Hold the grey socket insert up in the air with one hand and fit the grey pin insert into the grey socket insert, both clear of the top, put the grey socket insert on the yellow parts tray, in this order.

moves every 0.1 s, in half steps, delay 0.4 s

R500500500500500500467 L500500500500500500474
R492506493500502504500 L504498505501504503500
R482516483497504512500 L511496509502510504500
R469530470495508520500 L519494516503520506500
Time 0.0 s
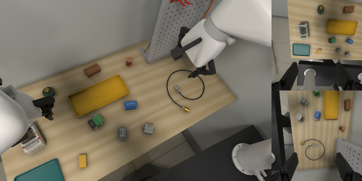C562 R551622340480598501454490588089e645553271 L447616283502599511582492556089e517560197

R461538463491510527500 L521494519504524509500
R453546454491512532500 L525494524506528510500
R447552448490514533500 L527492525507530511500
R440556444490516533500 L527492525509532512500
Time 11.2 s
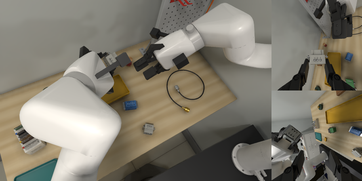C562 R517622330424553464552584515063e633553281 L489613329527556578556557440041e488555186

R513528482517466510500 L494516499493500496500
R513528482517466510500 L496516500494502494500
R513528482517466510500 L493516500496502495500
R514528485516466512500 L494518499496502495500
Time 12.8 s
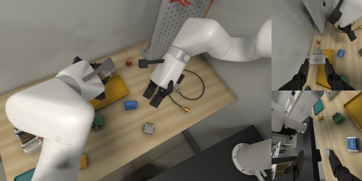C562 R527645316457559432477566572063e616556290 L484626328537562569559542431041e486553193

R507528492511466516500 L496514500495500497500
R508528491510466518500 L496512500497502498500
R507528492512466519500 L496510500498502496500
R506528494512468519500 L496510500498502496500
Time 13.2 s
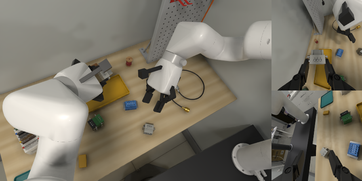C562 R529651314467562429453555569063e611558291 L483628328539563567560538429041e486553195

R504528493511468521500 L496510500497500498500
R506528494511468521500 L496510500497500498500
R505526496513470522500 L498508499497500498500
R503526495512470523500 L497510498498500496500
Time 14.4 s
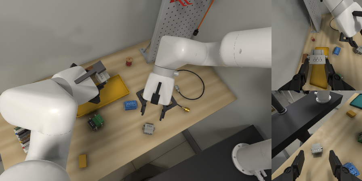C562 R532667311486569429405510528063e603562294 L480635328544565562560530426041e485553201

hold
hold
hold
R500516496
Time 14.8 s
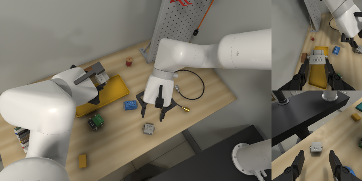C562 R532670310488571431402500518063e602563294 L480636327545566561561528426041e485552202

R500534493
R501550487501498498500
R499548490
R499544490
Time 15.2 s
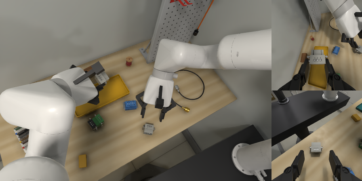C562 R532671310487571431402500518063e602563294 L480636327545566561561528425041e485552202

R500538493
R499528497
R501522498500500500463
R500514500
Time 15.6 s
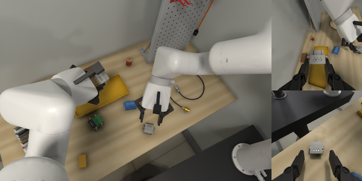C562 R532680308489572431401500517063e598565295 L480636327545566561561528425041e485552202

R499508502
hold
hold
hold
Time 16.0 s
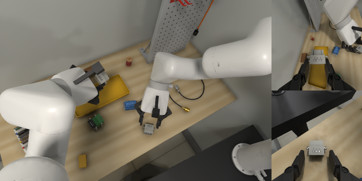C562 R532685307489571431401500516056e595567296 L480636327545566561561528425041e485552202

hold
R500482500
R500460500e520482482
R498430503502502501500e533472475 L503506499
R493422508502506501500 L505514496499502497500
R483434525503518502500 L507524492496502495500
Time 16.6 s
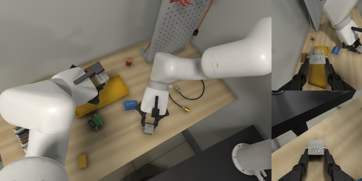C562 R532686307489571431401500516041e595568297 L480636327545566561561528425041e485552202

R470456538504528505500 L507526492496502495500
R464472549504534505500 L508534491495502497500
R461474554505538508500 L512538488495502497500
R463476555506538506500 L511538490493502496500
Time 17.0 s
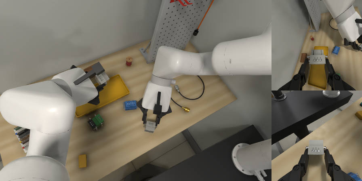C562 R531674308487572432402499519041e601563293 L481637327545566560560527425041e485552202

R465476556506538506500 L511536490494502494500
R463472559506538506500 L510532492496502495500
R462470556505536508500 L508530491495500497500
R462468556505534508500 L509526493497502498500
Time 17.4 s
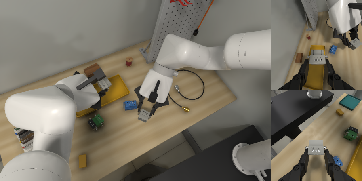C562 R524666318468574440410495542041e606561292 L482645325548566557560522423041e484552206

R466470554506532506500 L506522494497502498500
R468472546506530506500 L506520494497502498500
R469474537504526505500 L503516495
R465484516502518504500 L502510497499500497500
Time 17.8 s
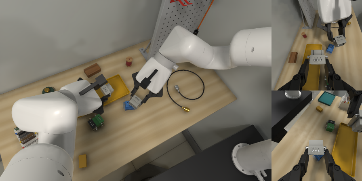C562 R517662328453574451422491561041e607560292 L484650323551567554560518422041e484553209

R463492496501510503500
R466498482
R476498486
R489500491
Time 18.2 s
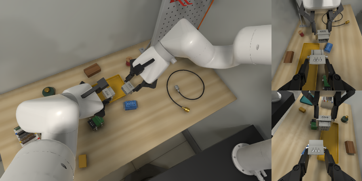C562 R511656338442573465436486576041e608559291 L485654322552567552559516421041e484553212

hold
hold
R500500500
hold
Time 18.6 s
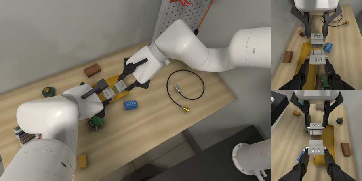C562 R504655336439573468440485579041e606560291 L485655322553567552560515421041e483553212

R497500498
R492498498500498500500
R490498494
R490500494497498501500
R492500493
R491500495
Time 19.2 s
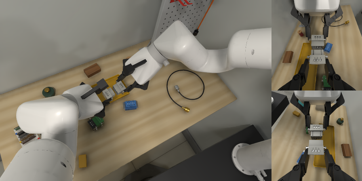C562 R503655336439573468440485579041e606560291 L485655322553567553560515421041e483553212

R491500492 L502500501
R488502486 L505500503
R485500482499498502500 L511498504500502500500
R481498477 L515496506
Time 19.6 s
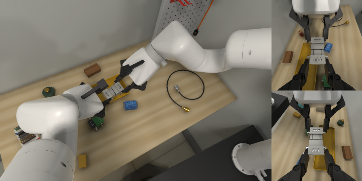C562 R501655335440572466439486578041e605561291 L485655322553567553560515421041e483553212

R477498472 L518496508503504499500
R475498467498494503500 L523496509504504498500
R473498463 L526496511
R468498456 L531496511502506497500
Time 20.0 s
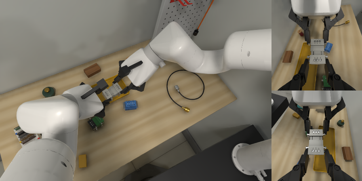C562 R500655334439572466439486578041e605561291 L485655322552567552560515421041e483553212

R467496453498492503500 L532494512504506498500
R465496449 L537492515
R464494446497490505500 L539492516504506498500
L537494515
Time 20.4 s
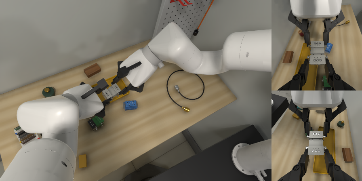C562 R499655333439572466439485578041e604561291 L485655322552567553560515421042e483553212

hold
hold
R473496459496492502500e487504490 L531496511
R480496467496494502500 L524496510501506498500
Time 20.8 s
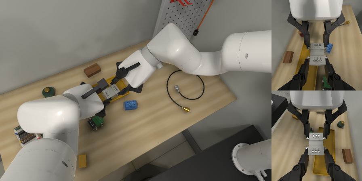C562 R498655332439572467439485578041e604561291 L485655323552567553560516421041e483553212

R487498478499496502500 L516498505501504498500
R495498492500498500500 L508500502500502500500
R500500500 L498500499500500500500
R505500508501500498500 L494502499499500502500
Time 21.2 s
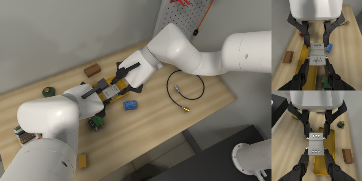C562 R498655332439572466439485578041e603561290 L486655322553567553559515421041e483553212

R507500509 L492502498
hold
hold
R504500505 L497500498
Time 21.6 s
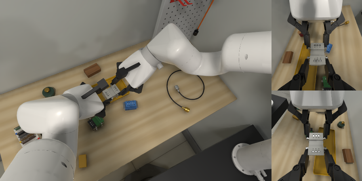C562 R498655332439572466439485578041e604561290 L486655322553567553560515421041e483553212

R502500501500498500519 L498500499
L500500500
hold
R500498500
R502496504
R518486513
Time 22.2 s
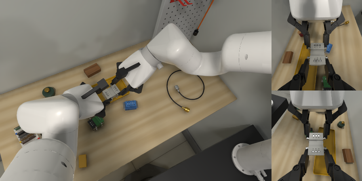C562 R498655332439572466439485578041e603561290 L486655322553567553560515421041e483553212

R539474525 L499502502
R551468535 L492510509499498497500
R552470533 L484520523497494494500
R542470523501500498500 L472536539494488490500
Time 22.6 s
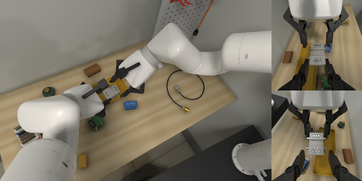C562 R498655332440572466439485578060e604561290 L486655322552567552559515421041e484553212

R532470517501502498500 L466546554494486487500
R518482506501502498500 L459560562491484488500
L456564562490482489500
L470572543491488492500
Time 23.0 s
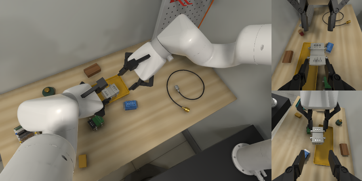C562 R507649337439572466439485578060e610558290 L484657324553567552561513422041e483553216

L486574520
L497568505
L500552500
L500538500
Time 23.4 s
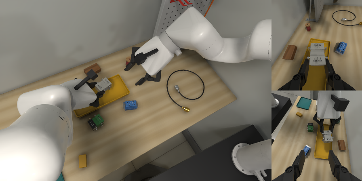C562 R511645340439573468440485579060e614557289 L477668336553566554569503428041e480558234

L501528498
L502514501
L500504500
hold
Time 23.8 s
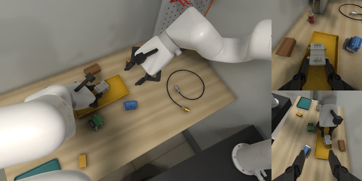C562 R511645340439573468440485579060e614557289 L475681339552566554571501430041e478564244

hold
L500500500500500500513
hold
L500500500
hold
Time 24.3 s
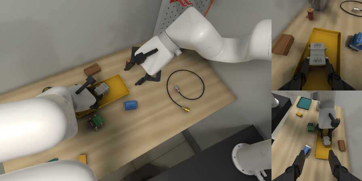C562 R511645340439573468440485578060e614557289 L475685338552566554571501430041e477566247

L496492495
L490478489
L482458483
L477444477
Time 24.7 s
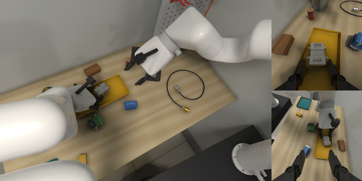C562 R511645340439573468440485578060e614557289 L475685338552566554571501430054e477566247

L475430476
L475424476
L480424479
L483430481
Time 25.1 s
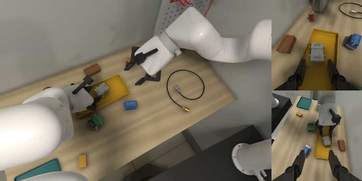C562 R511645340439573468440485578060e614557289 L473679336552566554571501430054e477564243

L484442484
L489454487
L491466492
hold
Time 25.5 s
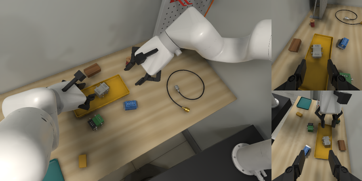C562 R511645340439573468440485578060e614557289 L468664331552566554571501430054e478558231

hold
L500500500
hold
hold
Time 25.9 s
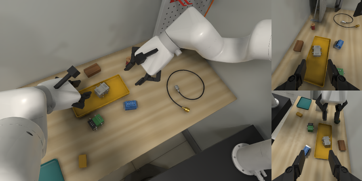C562 R511645340439573468440485578060e614557289 L466656329552566554571501430054e479555223

hold
hold
hold
hold
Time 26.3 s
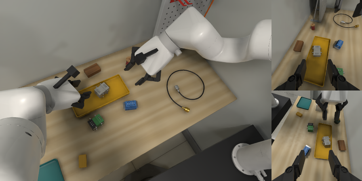C562 R511645340439573468440485578060e614557289 L466656329552566554571501430054e479555223

hold
hold
hold
hold
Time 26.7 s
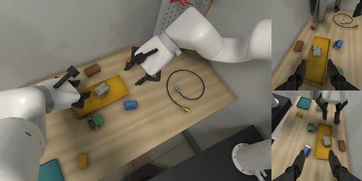C562 R511645340439573468440485578060e614557289 L466656329552566554571501430054e479555223

done
